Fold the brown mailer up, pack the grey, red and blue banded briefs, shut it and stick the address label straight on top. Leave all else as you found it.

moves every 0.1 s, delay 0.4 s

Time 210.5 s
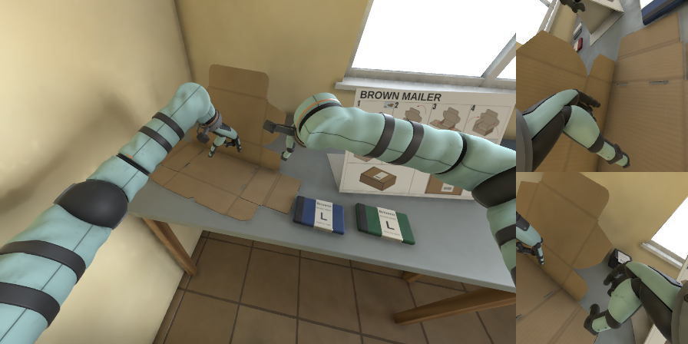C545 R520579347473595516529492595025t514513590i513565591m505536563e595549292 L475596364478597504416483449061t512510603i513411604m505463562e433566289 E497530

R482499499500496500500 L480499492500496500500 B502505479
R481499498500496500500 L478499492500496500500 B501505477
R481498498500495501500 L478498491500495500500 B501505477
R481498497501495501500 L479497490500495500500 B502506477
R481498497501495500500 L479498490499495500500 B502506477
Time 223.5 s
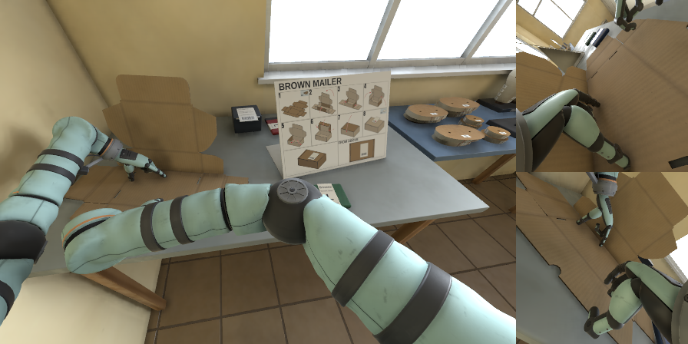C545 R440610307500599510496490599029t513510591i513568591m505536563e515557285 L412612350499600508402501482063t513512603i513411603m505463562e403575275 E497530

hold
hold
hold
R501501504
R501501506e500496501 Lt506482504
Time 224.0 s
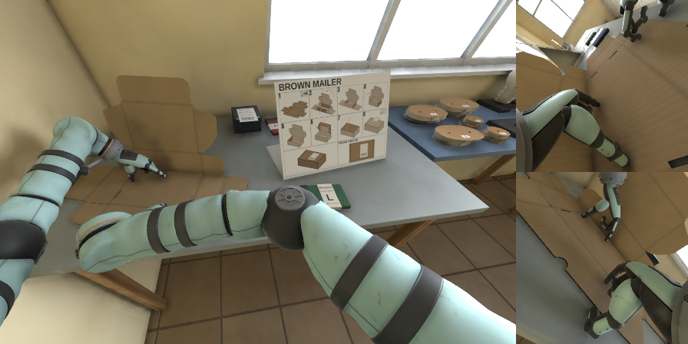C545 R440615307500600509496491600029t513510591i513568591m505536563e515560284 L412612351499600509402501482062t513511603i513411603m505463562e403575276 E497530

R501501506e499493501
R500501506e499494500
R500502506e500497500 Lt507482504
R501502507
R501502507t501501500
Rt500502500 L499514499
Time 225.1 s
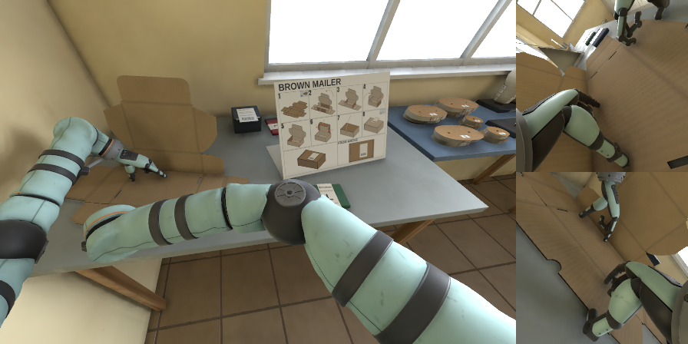C545 R441615311500600508495492600033t514507591i513568591m505536563e515557286 L412612351499600509402501482062t512511603i512411603m505463562e403575276 E497530

R500500505502501500500t499506498
Rt499507498 Li504515504
R500500504501500500500 Lt508482504
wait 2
R499498504502500500500t501505497 Lt509483504
R499496504503500500500 Li505514503
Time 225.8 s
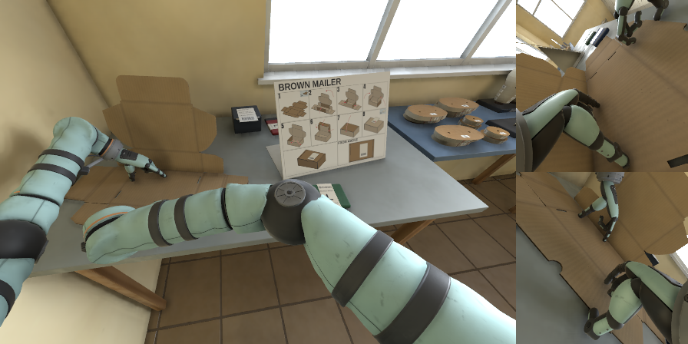C545 R441615310500600509496491599030t512510591i513568591m505536563e515557285 L412612351499600509402501482061t512511603i512412604m505463562e403575276 E497530

hold
Rt501505497
R500499504
Rt501504497
Li505514504
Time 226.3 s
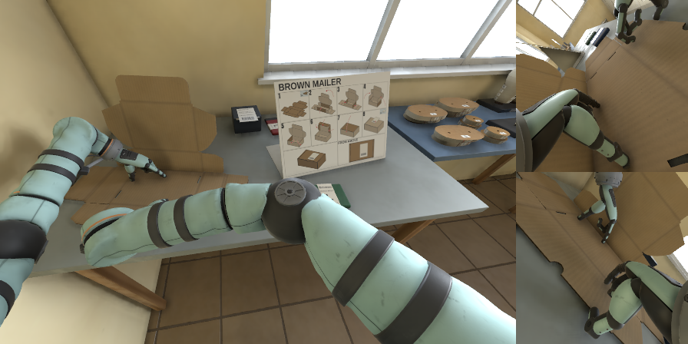C545 R441614310499599512495488599029t512511591i513568591m505536563e515556285 L412612351499600509402501482061t513511603i512412604m505463562e403575276 E497530

R500499504501501500500
R500497504502501500500
R500495504504500500500t501503497e501503500 Li506514503
R500496504
hold
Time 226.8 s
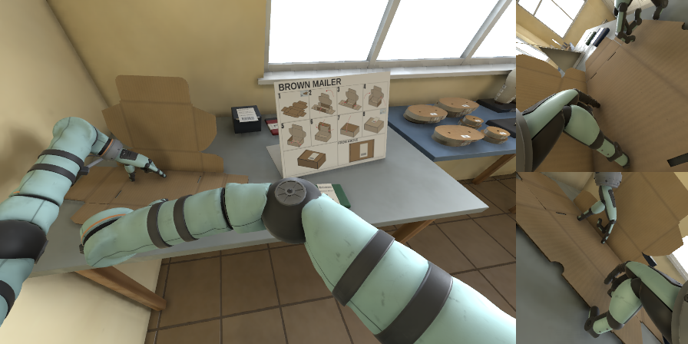C545 R441613310499599512495488599028t513511591i513568591m505536563e515556285 L412612351499600509402501482061t513511603i512412604m505463562e403575276 E497530

Rt501502497
hold
Rt501502498 Lt509484503
hold
R499496504502501500500
R499491504506501500500t501501498
R500488504509500500500e500500500 Lt508484504i504513503
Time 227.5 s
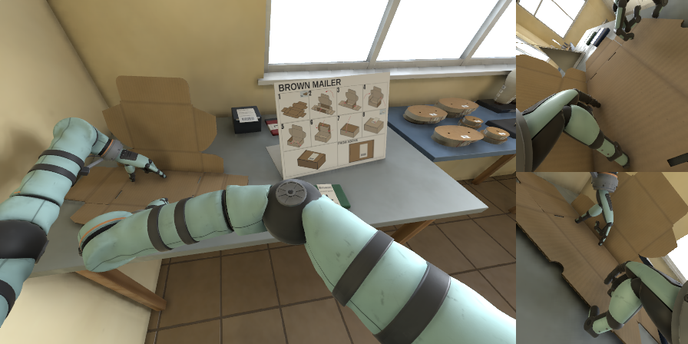C545 R441613310499599516495484599028t513511590i513568591m505536563e515557285 L412612351500600509402501482061t513511603i513413604m505463562e403575276 E497530

R500488503510500500500t500499499e499501500 L500515497
R500488502510500500500t499497501e499500500
R500487503510500500500e500501500 L500514497
R500487505509500501500 L500513497
R500499500500500500500 Li503513503
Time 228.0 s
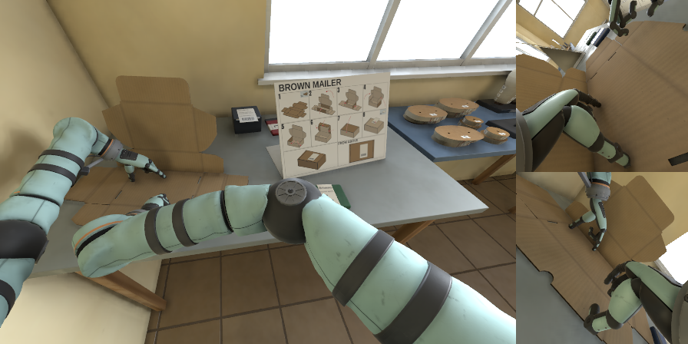C545 R441609312499597525496475597026t514513590i513568591m505536563e515556285 L412612351500600509402501482061t514511603i514413604m505463562e403575276 E497530

hold
hold
Lt507484504
hold
R500500501 Li503513503
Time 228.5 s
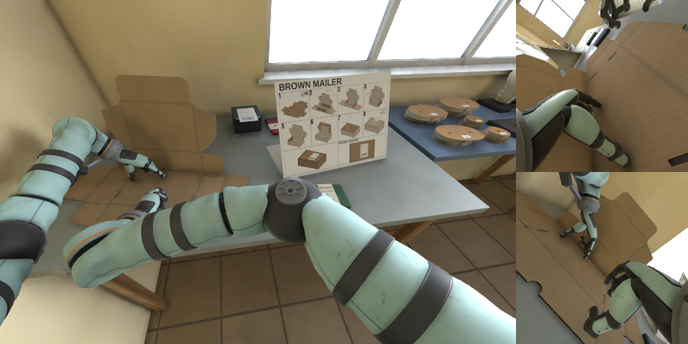C545 R441604312499594535496465594029t513510591i513568591m505536563e515556285 L412612351500600509402502482061t513511603i514413604m505463562e403575275 E497530

hold
Lt507485504
Li502513503
hold
Lt506486504
hold
hold
hold
Lt507487503
hold
hold
Lt506486503
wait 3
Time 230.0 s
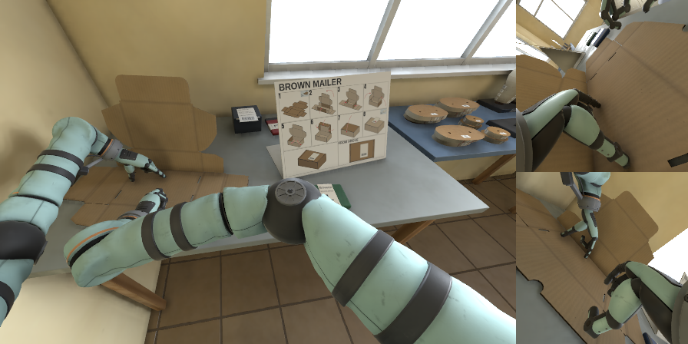C545 R441605312499594535496465594029t513510591i513568591m505536563e515556285 L412612351500600509402502482061t513511603i513413604m505463562e403575275 E497530

hold
Lt506485504
hold
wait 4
Lt506485504
hold
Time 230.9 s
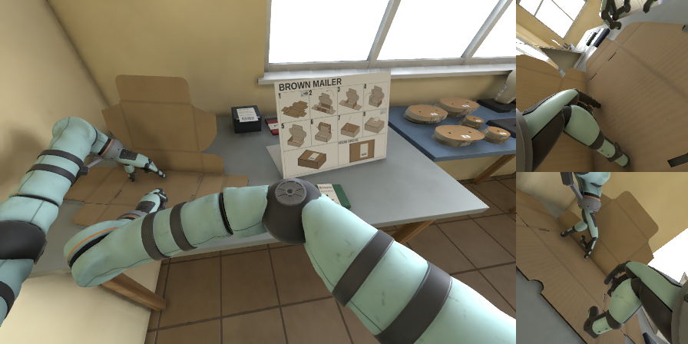C545 R441605312499594535496465594029t513510591i513568591m505536563e515556285 L412612351500600509402502482060t513511603i513413604m505463562e403575275 E497530

hold
hold
hold
hold
hold
Lt506486503
hold
Lt506486503
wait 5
Lt506485504
hold
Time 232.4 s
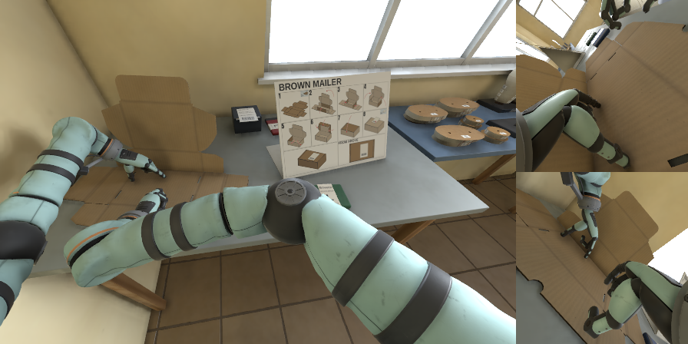C545 R441605312499594535496465594029t513510591i513568591m505536563e515556285 L412612351500600509402501482061t513511603i513413604m505463562e403575275 E497530

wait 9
Li502513503
hold
L499514498
L499515498
L500516498
Lt506486503
hold
Lt506486503
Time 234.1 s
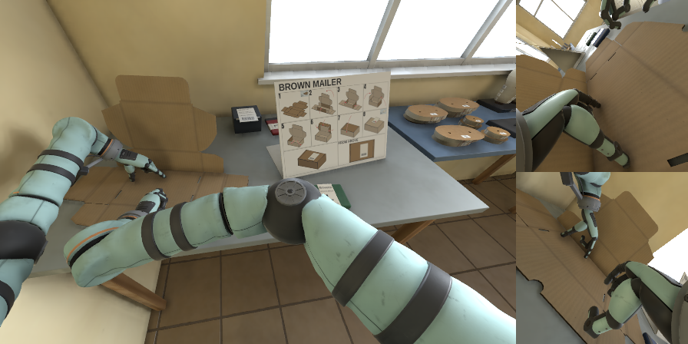C545 R441605313499594535496465594029t513510591i513568591m505536563e515556285 L412612351500600509402501482060t513511603i513413604m505463562e403575276 E497530

R500500501 L499517498
hold
hold
R500500500499499500500 Lt506485504
R504499494494493500500e510486509 Li503513503
R508499488488488499500e519481515
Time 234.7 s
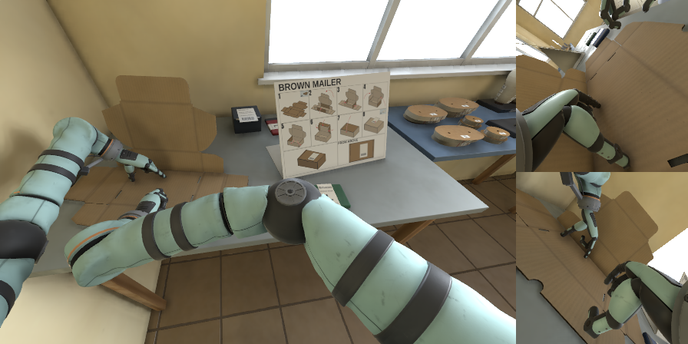C545 R441605313499594535496465594029t513510591i513568591m505536563e515556285 L412612351500600509402501482061t513511603i513413604m505463562e403575276 E497530

R506508491483491498500e516495511
R502519498481496497500e508509504
R500519501487499498500
R499514501
R499511502
R500510503
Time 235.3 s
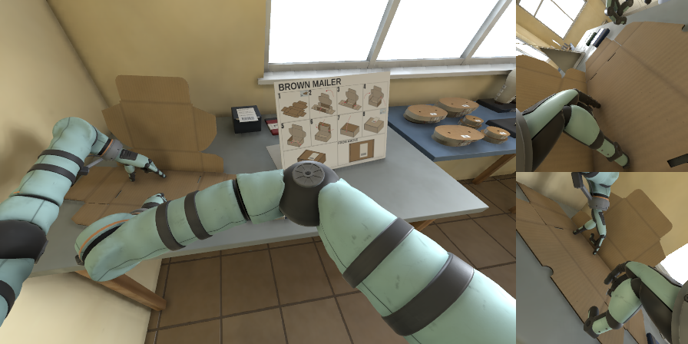C545 R443606308497598520484480597029t513510591i513568591m505536563e520552290 L412612351500600509402502482061t512511603i513413604m505463562e403575276 E497530

R500506502
R499502502
hold
R500500501
hold
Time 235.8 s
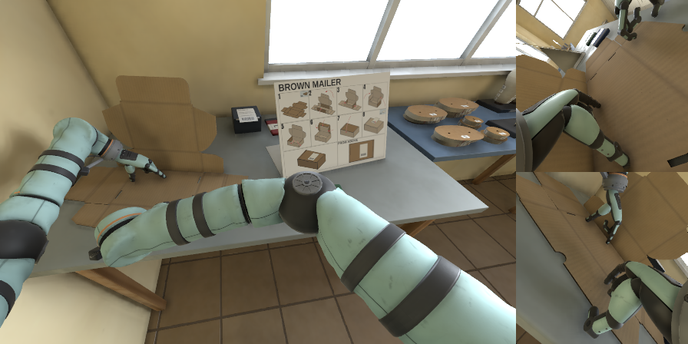C545 R444614309499600509483491598029t513510591i513568591m505536563e521557289 L412612351500600509402502482061t513511603i513413604m505463562e403575276 E497530

hold
hold
hold
R499500501
R498500501
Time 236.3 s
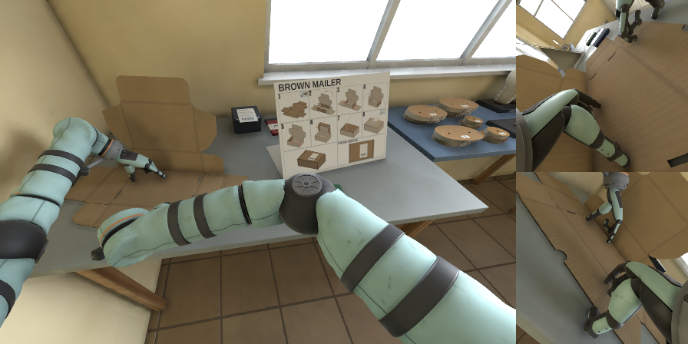C545 R444615309498600509483491598029t513510591i513568591m505536563e521558289 L412612351500600509402502482061t513511603i513413604m505463562e403575276 E497530

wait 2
R500500501
Lt506486503
R500500502
R500500504
R500500506
R500500507
R500500507499500500500
Lt506485504
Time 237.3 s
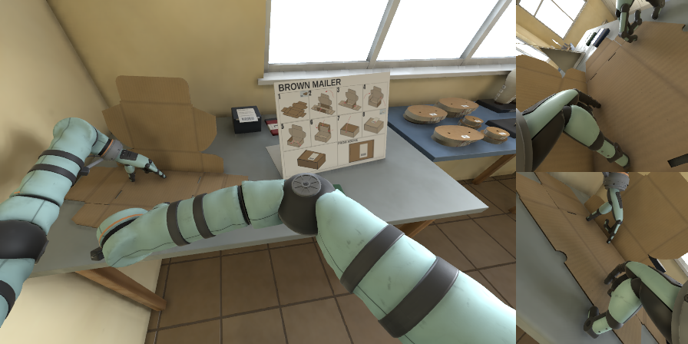C545 R443615309498600509483491598029t513510591i513568591m505536563e521558289 L412612351500600509402502482061t513511603i513413604m505463562e403575276 E497530

hold
Li504513503
Rt499503499
hold
R500500503501500500500t498504498 Lt507485504
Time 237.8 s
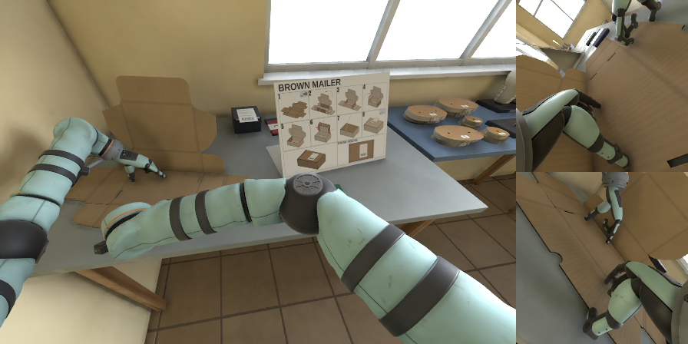C545 R443615311498600508483492598031t514508591i513568591m505536563e521558290 L412612351500600509402501482061t512511603i512413604m505463562e403575276 E497530

R500499503
hold
Rt498504498
hold
Lt507486504
Rt498504498
